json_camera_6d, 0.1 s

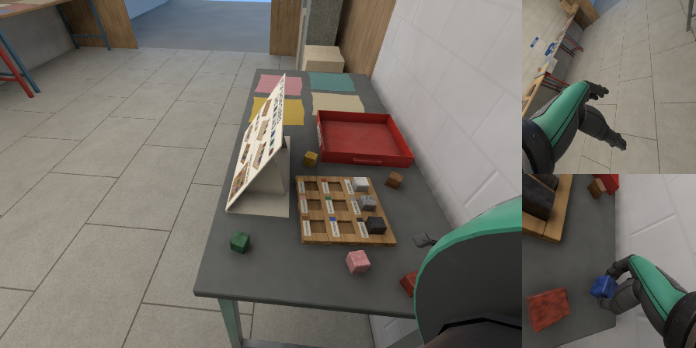R 458 224 569, 21 80 57, 50 -59 64, 34, tips 15 18 124, 23 67 125, 6 67 125, -10 41 57, -22 40 52. L -581 96 238, -1 72 69, 42 63 -65, 96, tips 15 12 123, 21 -106 124, 4 -106 125, -13 -107 122, -28 -104 102. Base. Head -25 42. Camera 594, 1 -72 -69
{"right": {"position": [0.458, 0.224, 0.569], "rotation": [-0.839, -0.151, 0.522, 0.502, -0.586, 0.637], "gripper": 0.034, "thumb": [0.015, 0.018, 0.124], "index": [0.023, 0.067, 0.125], "middle": [0.006, 0.067, 0.125], "ring": [-0.010, 0.041, 0.057], "little": [-0.022, 0.040, 0.052]}, "left": {"position": [-0.581, 0.096, 0.238], "rotation": [0.907, -0.283, 0.313, 0.421, 0.631, -0.651], "gripper": 0.096, "thumb": [0.015, 0.012, 0.123], "index": [0.021, -0.106, 0.124], "middle": [0.004, -0.106, 0.125], "ring": [-0.013, -0.107, 0.122], "little": [-0.028, -0.104, 0.102]}, "base": [0.000, 0.000, 0.000], "head": [-0.437, 0.733]}

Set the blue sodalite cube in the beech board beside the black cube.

{"right": {"position": [0.454, 0.201, 0.551], "rotation": [-0.853, -0.135, 0.505, 0.477, -0.595, 0.646], "gripper": 0.019, "thumb": [0.018, 0.047, 0.116], "index": [0.022, 0.051, 0.120], "middle": [0.005, 0.052, 0.120], "ring": [-0.010, 0.041, 0.057], "little": [-0.021, 0.040, 0.052]}, "left": {"position": [-0.582, 0.096, 0.238], "rotation": [0.907, -0.283, 0.313, 0.422, 0.631, -0.651], "gripper": 0.096, "thumb": [0.015, 0.012, 0.123], "index": [0.021, -0.106, 0.124], "middle": [0.004, -0.106, 0.125], "ring": [-0.013, -0.107, 0.122], "little": [-0.028, -0.104, 0.102]}, "base": [0.000, 0.000, 0.000], "head": [-0.437, 0.733]}
